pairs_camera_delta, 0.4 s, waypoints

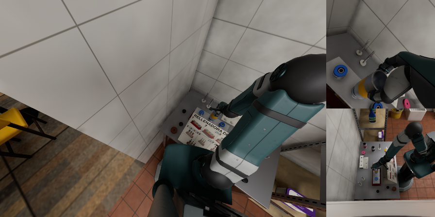R 396 27 796, 0 51 86, 50 -74 44, 45, tips 15 16 124, 24 76 125, 7 76 125. Base. Camera 931, 0 -51 -86

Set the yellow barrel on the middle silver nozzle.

position x=+4 y=+2 z=+20 rotation rx=-4.3 ry=-2.0 rz=+0.3 grip=-14 thumb thumb_x=+2 thumb_y=+24 thumb_z=-5 index index_x=-2 index_y=-12 index_z=-2 middle middle_x=+0 middle_y=-12 middle_z=-3 | base forward=+0 left=+0 turn_left=+0.0
